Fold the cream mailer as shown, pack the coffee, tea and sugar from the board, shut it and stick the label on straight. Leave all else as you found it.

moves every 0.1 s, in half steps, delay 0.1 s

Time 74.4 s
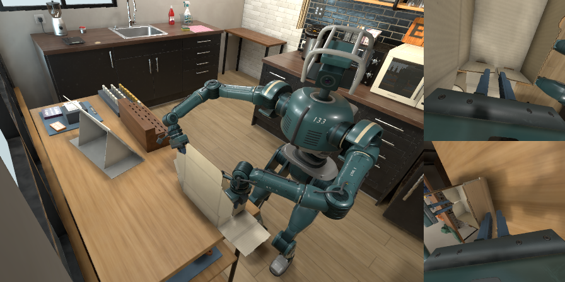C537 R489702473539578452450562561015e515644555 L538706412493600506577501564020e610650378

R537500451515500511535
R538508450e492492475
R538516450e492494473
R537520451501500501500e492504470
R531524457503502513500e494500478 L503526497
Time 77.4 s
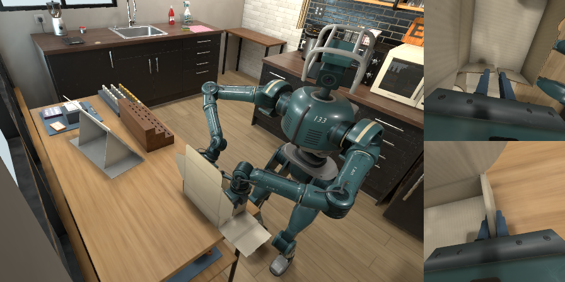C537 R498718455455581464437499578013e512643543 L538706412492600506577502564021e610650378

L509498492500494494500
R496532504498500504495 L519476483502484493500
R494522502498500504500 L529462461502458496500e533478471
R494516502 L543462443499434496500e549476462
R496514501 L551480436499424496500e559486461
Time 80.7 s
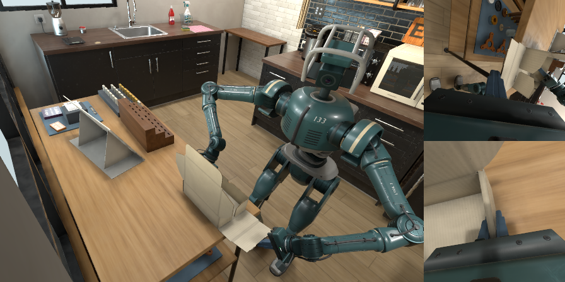C537 R499718455457584465437500578009e512643542 L563718383442568546456427553000e667664365

L474452531515516492500
L471452534506512492500
L471460534500506494500e466482492
L480476523
hold
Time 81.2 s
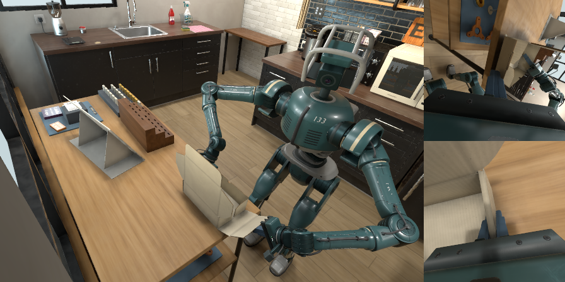C537 R499718455457584466437500578009e512643542 L557705390450564559459423549000e658663364

L496504504
hold
L496500504497500497512
L482492516484500485500
L470482529469500474532
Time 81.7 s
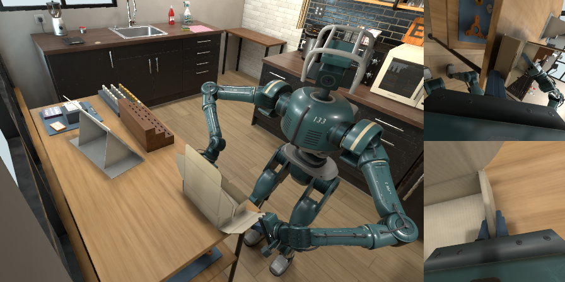C537 R499718455457584465437500578009e512643543 L555704392451565559458424550000e657662364

L464482537465500472500
L462488539467500475540
L459496544480500483535
L456504550491500492500
L459514550
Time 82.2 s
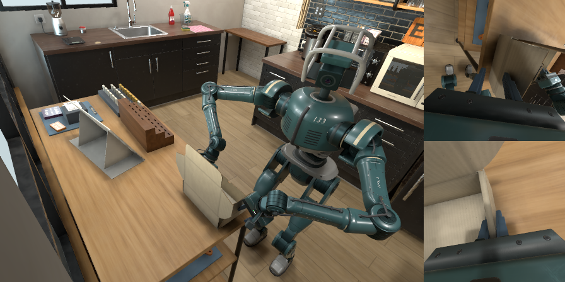C537 R499718455457584466437500578009e512643542 L546700402467586540445449566042e637654364

L459518547497500500500e451502520
L464520540487498501500
L470526529473494497500
L481528514459492496500
L487526501451490498497
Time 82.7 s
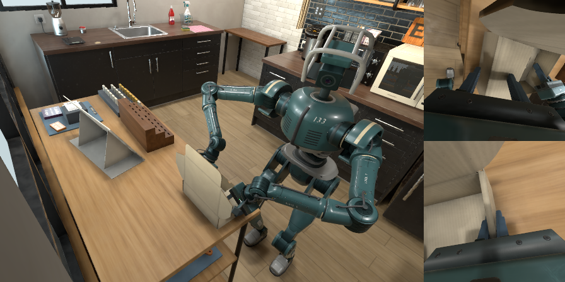C537 R498718455457584466437500578009e512643543 L537705413468590529442458570059e624653370

R497514500496498504497 L492524494446490502500
L494526490447492507500
L494528490447494510500
L494526490448494511500
L498520489462496515500e475498520
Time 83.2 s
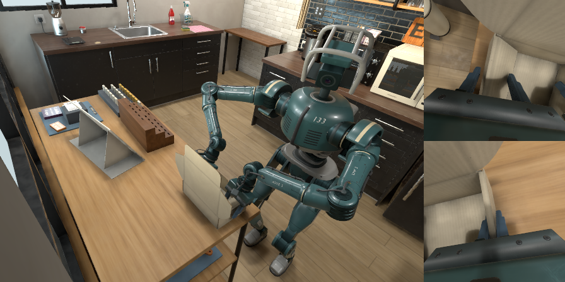C537 R498718455457583466437500578009e512643543 L535712412464591481437491577060e611648376

Re501506501 L501516486479500516479
L505512485490500509500
L508510485497500503474
L509504484
L508496485500500497479
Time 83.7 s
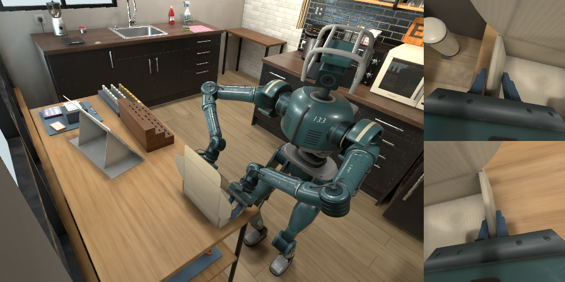C537 R499718455457583465437500577009e512643542 L535715410455582463436500577030e609648378

L507494486
L503496492
L500498497497500497496
L500502497
L500514497
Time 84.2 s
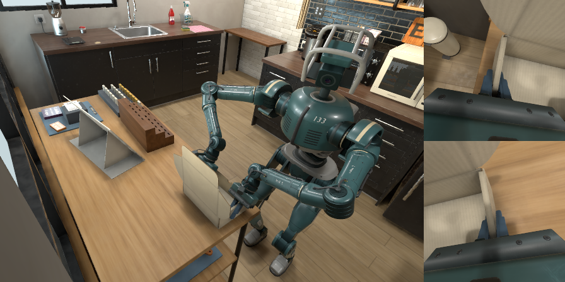C537 R499718455457583464437501577009e512643543 L536714408455582464436499577010e611648377

L500526497
R497522503 L499532499
R500530503497500503504 L501538499
R500532503 L500540500
L500542500500500497504
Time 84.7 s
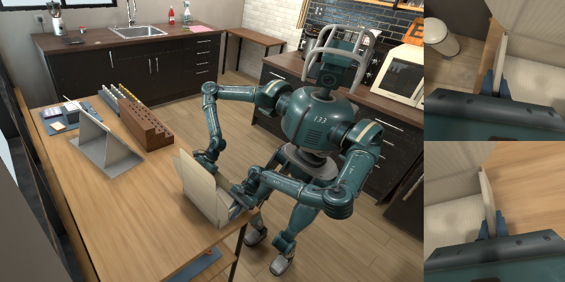C537 R499718455457583465437500578009e512643542 L536717408455581463436500577009e611650377

L500538500
R500532503497500503504
R498530504497500503497 L499532499
hold
R498530504497500505500 L497530497496498501497
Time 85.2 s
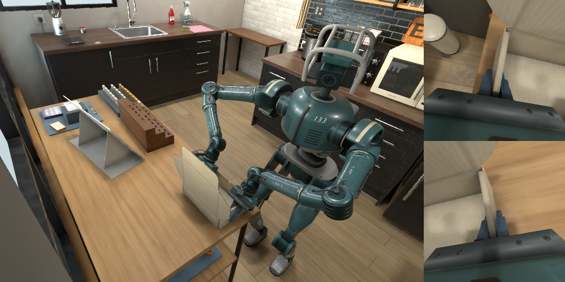C537 R499719455458583465437501577011e512643542 L537718408457583465437499577013e611651377

hold
L497530497
hold
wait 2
R498514504 L497512497
R495500507 L494498500
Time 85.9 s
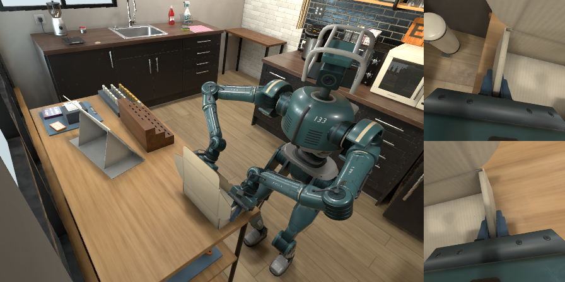C537 R499718455457583465437500577010e512643542 L537718408457583466436499577010e611651377

R485496519 L484494512
R468498533 L470496529e466502531
R455500548 L456500547497500503497e453502544
R442502562 L444500560497500503509e444508560
R439504567 L444502566e443512569
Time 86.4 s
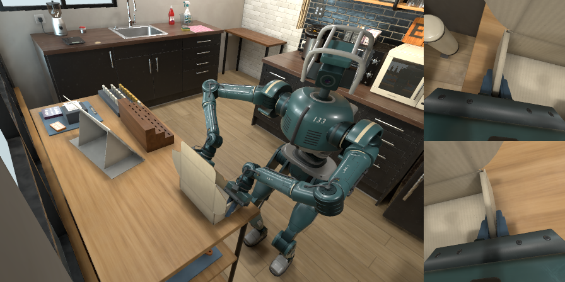C537 R493718462456582464437500577010e514642550 L531717414456582464437500577010e605651383

R442504567 L444502566e449510569
R453504555 L454502554e461508559
R464502540501500501519 L465500539500500500520e473506545
R479494521 L480492520e487498522
R490486506 L493484507
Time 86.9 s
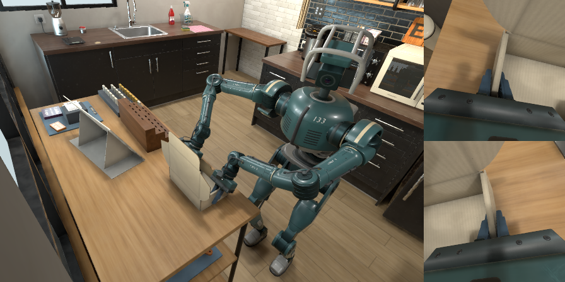C537 R480718477456582464436500577012e519640563 L517717430457582463436501577019e593653399

R499486499499500501500
hold
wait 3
L500500500
hold
hold
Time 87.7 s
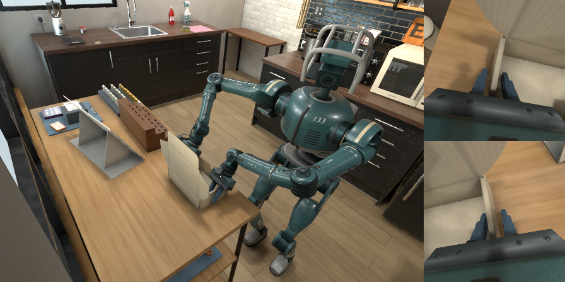C537 R479715478456582464437500577029e520639564 L517715431456582463436500577030e592652400

hold
hold
R501498501 L503500500
hold
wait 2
R515460511501500499500 L516460512501500499500
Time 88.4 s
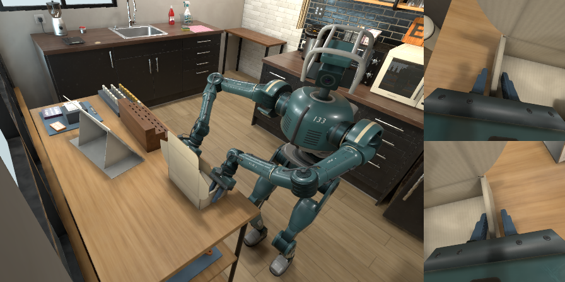C537 R479715478456582464437500577029e520639564 L517715431456582463436500577030e592652399

R528420526503500497540 L533420522503502497510
R533408543502504496540 L544406517503504497500e510444469
R528424558503510495540 L549416502503508495500
R515452583503518495540 L559436470503514492500
R506476607502526496540 L567454440503520492500
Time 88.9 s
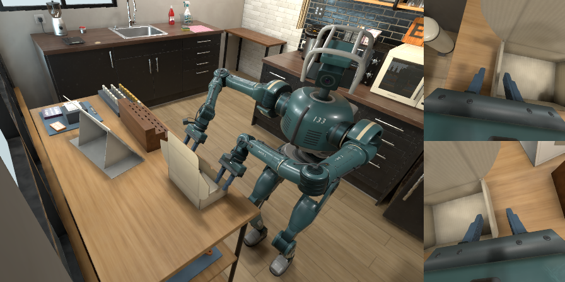C537 R486697489457584467441501580055e528637576 L527695433457584468440500580040e595642393

R503488618502530496540 L570462428503522495500
R501490619502532496540e585526563 L568464426505522493500
R501490619502530496532 L570464428503522492500e599472428
R503490618502530496500 L570466428503522492500e604474440
R501490619502530496500e581524535 L571464426503522492500e612480446
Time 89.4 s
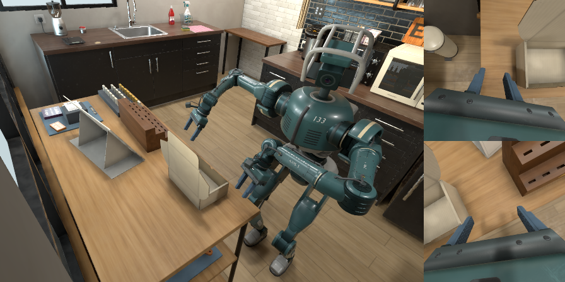C537 R487693521453586480465502594100e550642594 L546684414456588479458501591040e618635371

R501490616502530496500e576514529 L570464428503522492500e610486456
R501488616503530497500e570508521 L568464429503522492500e611486466
R501492619502530496500e566516517 L564470433503520492500e606492475
R501490619502530496500e557510511 L538478458502512496500
R501490619502532496500e553508509
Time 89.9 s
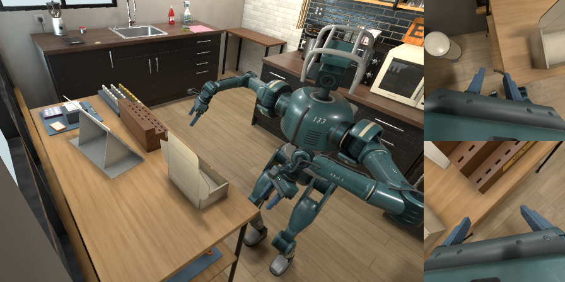C537 R487690553453588494493503600110e571648602 L564675395459591490476500597040e648631360

R500490618502532496500e542506505 L500500500500500500500
R501490616502530496500e531504502
R503488618502530496500e525502502
R501488616502530496500e517500501
R501490619502530496500
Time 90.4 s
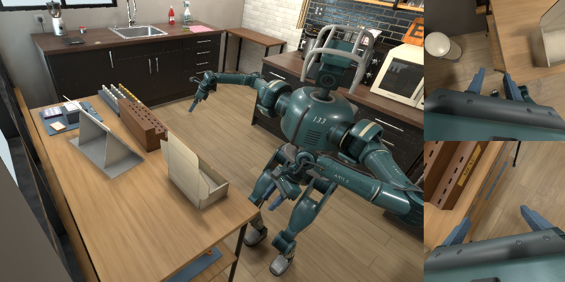C537 R488688585457590508521502598110e582649603 L565675394459591490477500597040e651631360

R502490608503528497500
R502494568503518497500
hold
R499500501
hold
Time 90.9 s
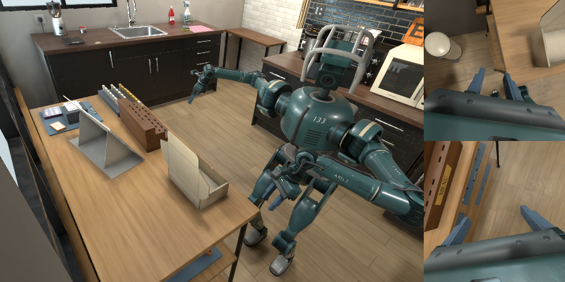C537 R488686604461591515537500593110e584648604 L565675394459591490477500597040e651631360

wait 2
B499498501
B498496503
B497494504
B496493505
B495492505
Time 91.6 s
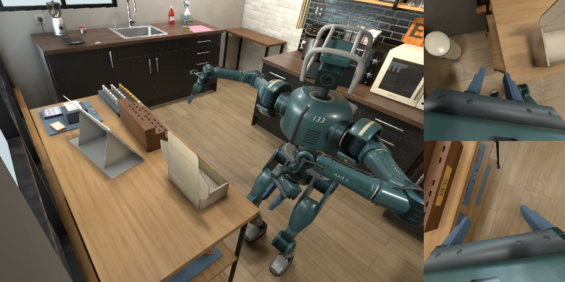C537 R487686605461591515536500593110e582648605 L565675396459591490476500597040e651631362

B495490506
B494488507
B493487509
R500500500 B492485510
B492484510
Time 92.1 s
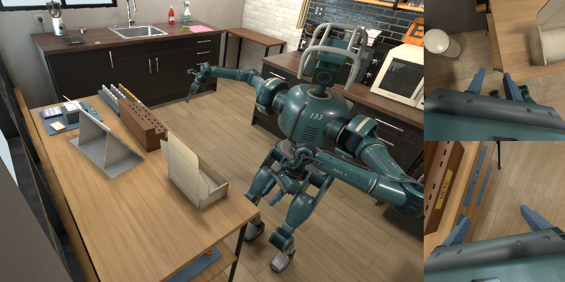C537 R483686607461591514534500594110e578648610 L566675400459591489474500597040e653631369

B491482511
B490481512
B490480513
B489478514
B488477515
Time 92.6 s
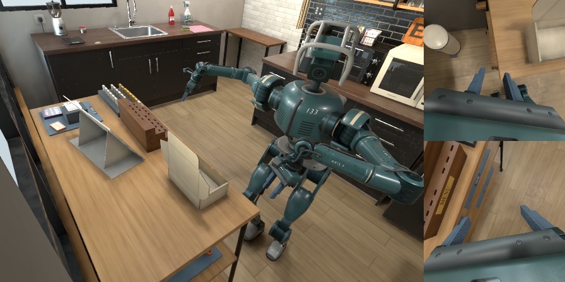C537 R476686611460591513530500595110e571648619 L568675408460591487470500595040e656631381

B488476515
B487474516
B486473517
B486472518
B486471519
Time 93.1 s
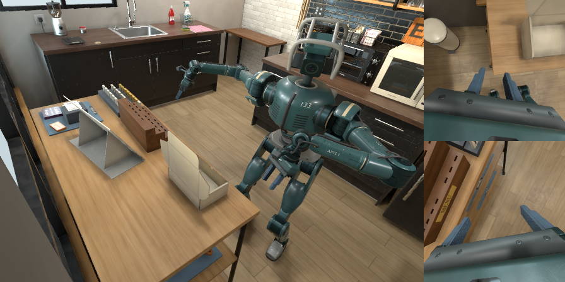C537 R465686617459591510524500597110e560648630 L570675420461591485464500593040e660631397

B485469520
B484468520
B483468520
B483467521
B483466522
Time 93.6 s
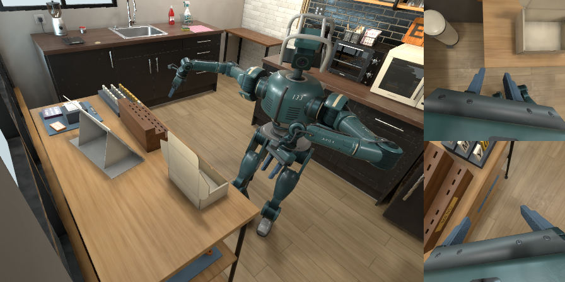C537 R452686622459591507516500599110e545648642 L571675434462591482457500590040e662631418

B483465522
B482464523
B482463523
B481463524
B481463524
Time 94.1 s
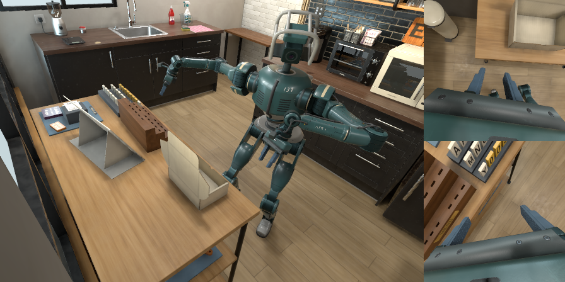C537 R436686627458591503508500600110e527648655 L571675450463591479449500586040e664631443

B481461525
B481461525
B480460525
B480460525
B480460525
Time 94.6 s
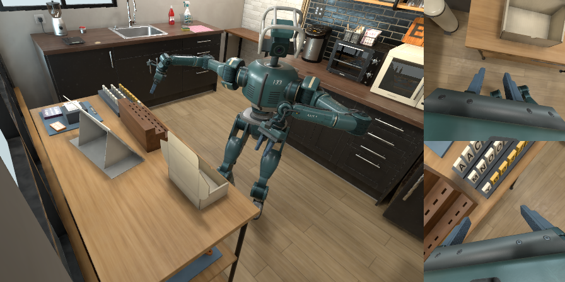C537 R418686631458591500498500600110e506648668 L570675467466591475441500581040e662631469

B480459526
B480459526
B480459526
B479459526
B479459526
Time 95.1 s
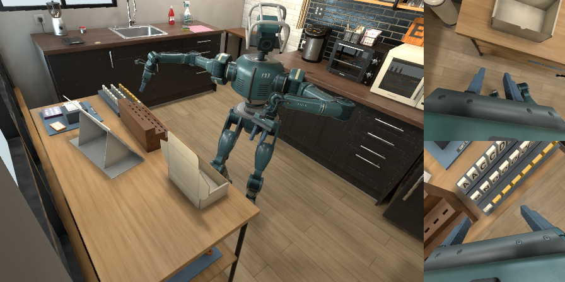C537 R400686634458591495488500599110e484648679 L566675486468591472434500575040e658631496

B480459526
B480459526
B479458527
B479459526
B480459526
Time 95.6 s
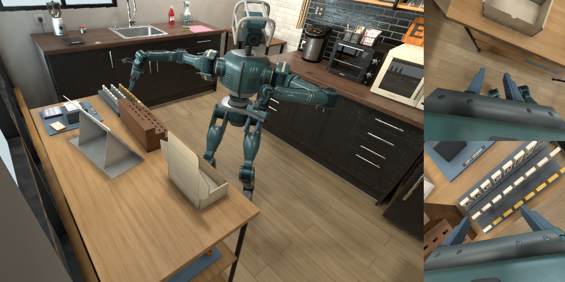C537 R381686634459591491478500598110e460648687 L561675503471591469426500568040e652631523

B481460525
B480460526
B480460525
B481462524
B481462524
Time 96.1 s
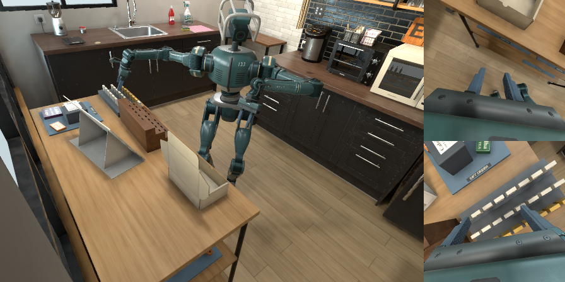C537 R362686633460591487469500595110e435648694 L554675521474591466420500560040e643631549

B481463524
B482464523
B482464523
B482464523
B483466522
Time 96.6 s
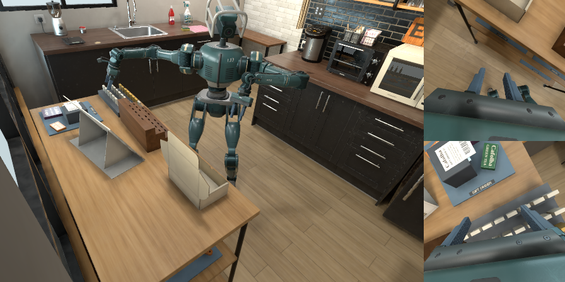C537 R345686630461591484460500592110e412648697 L547675536478591464415500553040e632631572

B484467521
B484467520
B484468520
B484469519
B485471519
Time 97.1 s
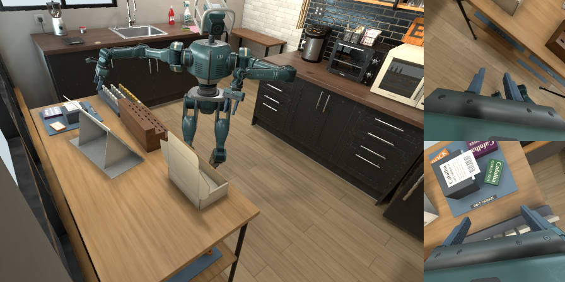C537 R330686626463591481453500588110e391648698 L539675548481591462411500546040e621631592

B486472518
B487473517
B487474516
B487476516
B488477515
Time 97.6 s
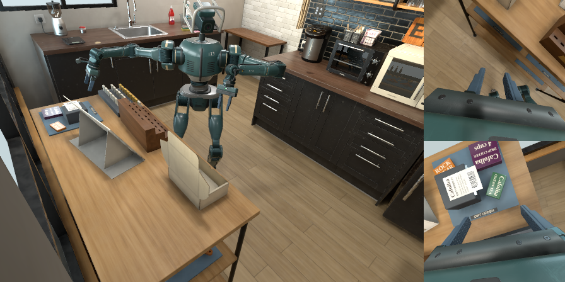C537 R317686622464591478447500585110e374648698 L531675559483591461408500539040e610631607

B489478514
B490479513
B490481512
B491483511
B492484511
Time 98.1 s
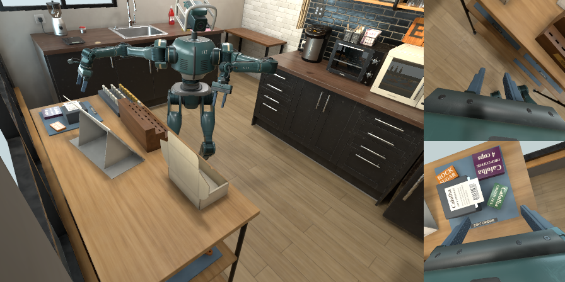C537 R308686618466591476443500582110e361648697 L525675566485591460406500534040e601631619

B492485510
B493486508
B494488507
B495490507
B495491506
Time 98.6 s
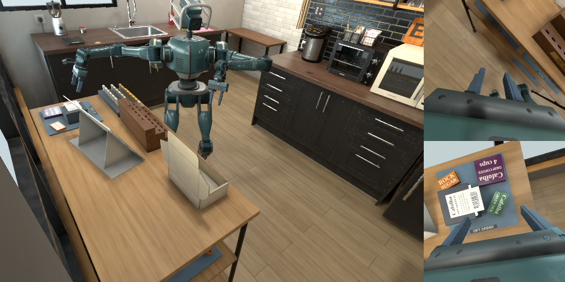C537 R302686615466591475440500580110e352648696 L520675571487591460405500531040e595631627

B496493504
B497495503
B498496503
hold
hold
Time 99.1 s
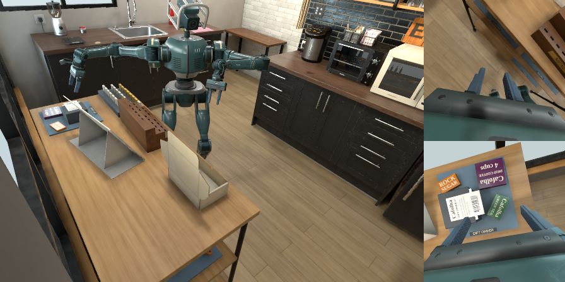C537 R299686614467591474439500579110e348648696 L518675573487591460404500530040e592631630

hold
hold
hold
hold
B495496504
B487489511
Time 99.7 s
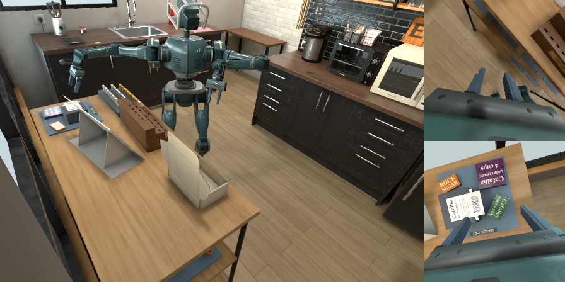C537 R299686614467591474439500579110e347648696 L518675573487591460404500529040e592631630

B479481519
B472474525
B467470529
B464468531
B464467532
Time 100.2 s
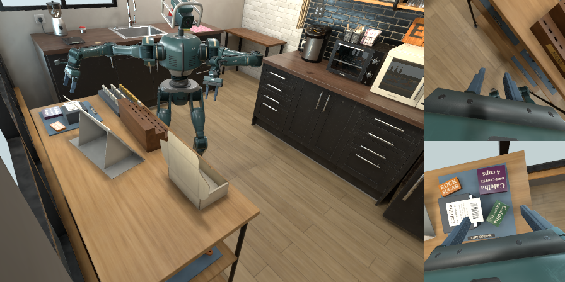C537 R292686611469591472433500574110e334648697 L514675587490591459403500522040e582631650

B467469530
B471473526
B477479521
B485486514
B493494506
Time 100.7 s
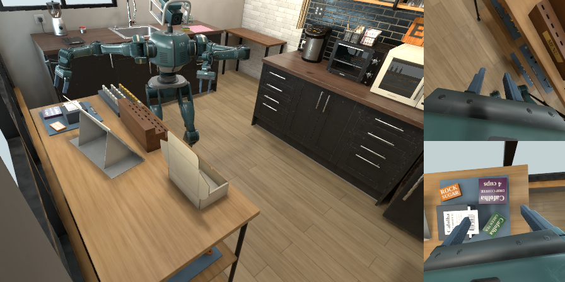C537 R282686607472591469425500567110e315648696 L505675607495591458401500512040e567631676

hold
hold
hold
hold
hold
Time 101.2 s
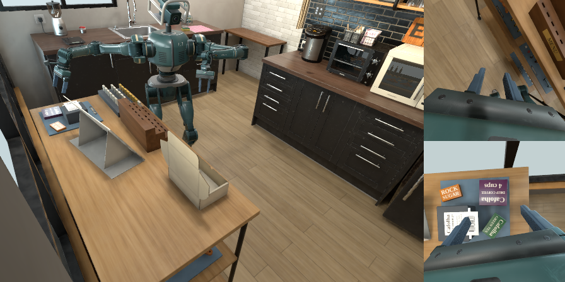C537 R281686607472591469425500566110e313648696 L504675609495591458401500511040e565631679

hold
R486504493506474500500
R472508490510446499500
R467510487511436498500
R470510487513436499500e491498463
R470512487513434499500e490500453
